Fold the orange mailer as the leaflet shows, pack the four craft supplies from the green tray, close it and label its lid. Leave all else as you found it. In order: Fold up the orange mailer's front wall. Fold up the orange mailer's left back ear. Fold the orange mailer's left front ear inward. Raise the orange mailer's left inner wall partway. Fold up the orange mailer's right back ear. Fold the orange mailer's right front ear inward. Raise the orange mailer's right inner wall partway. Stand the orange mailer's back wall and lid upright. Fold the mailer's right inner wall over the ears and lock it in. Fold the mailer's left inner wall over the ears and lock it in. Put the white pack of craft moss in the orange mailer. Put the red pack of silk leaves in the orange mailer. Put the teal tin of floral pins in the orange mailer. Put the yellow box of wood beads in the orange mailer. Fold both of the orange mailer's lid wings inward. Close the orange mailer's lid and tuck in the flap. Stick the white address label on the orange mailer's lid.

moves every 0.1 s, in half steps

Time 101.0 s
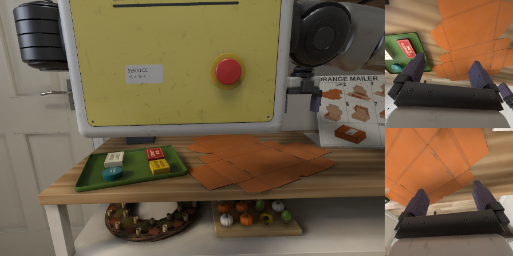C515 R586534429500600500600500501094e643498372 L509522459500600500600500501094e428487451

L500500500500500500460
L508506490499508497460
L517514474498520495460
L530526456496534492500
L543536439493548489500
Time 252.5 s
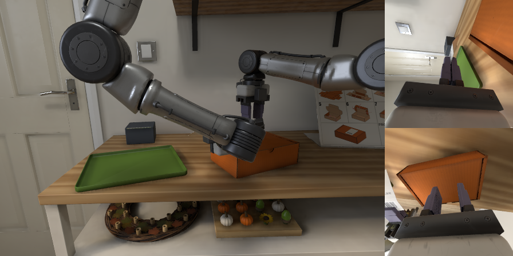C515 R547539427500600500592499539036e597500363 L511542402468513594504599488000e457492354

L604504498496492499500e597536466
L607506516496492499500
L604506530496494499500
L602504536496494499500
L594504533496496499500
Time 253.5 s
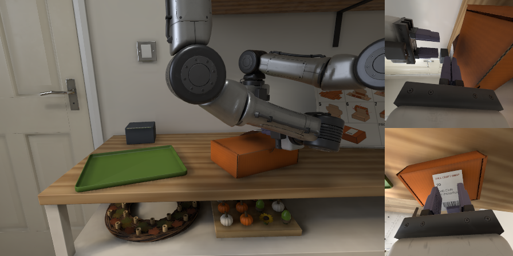C515 R547539427501600500592499539036e597500363 L554544411461517590507599484000e499502355

hold
hold
hold
R500508500 L501510498
R500516500499500502500 L501522496500502500500
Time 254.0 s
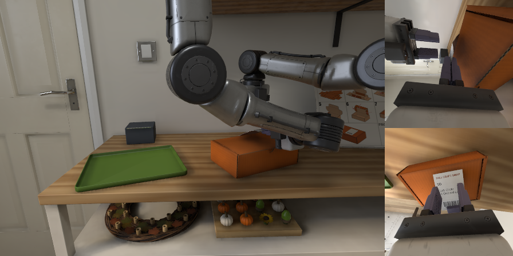C515 R547540427500600500592499539036e597500363 L553544411461517591507599484000e499502355

R501526498 L502528494
R500532500 L504526495
R500536500 L505520493
R500536500 L504514495
R500536500 L501508496
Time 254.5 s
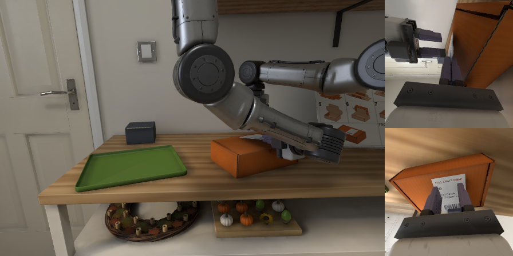C515 R547548427500600500592500539036e598500363 L554550410462517591507599484000e502502355

R500534500 L501504498
R502530501
R500524500
R500516500
R500510500 L500500500500500500513
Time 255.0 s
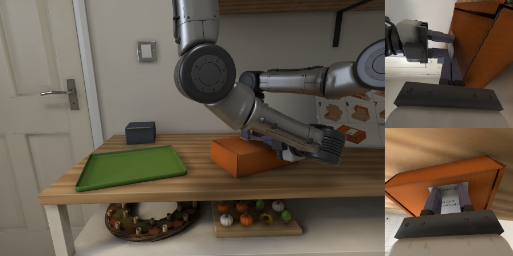C515 R547555427500600500592500539036e598500364 L554551410462517591507599484000e502502355

Le497502508
hold
hold
R500508500
hold
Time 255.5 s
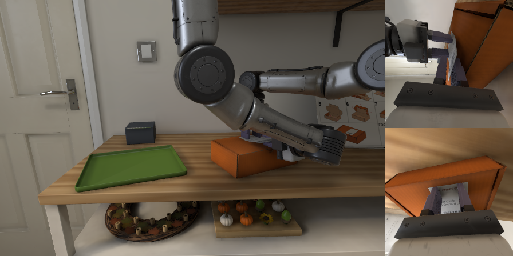C515 R547555427500600501592500539036e598500364 L554551409462517591507599484013e502502356

hold
hold
L498498499
L503496491
L508496477
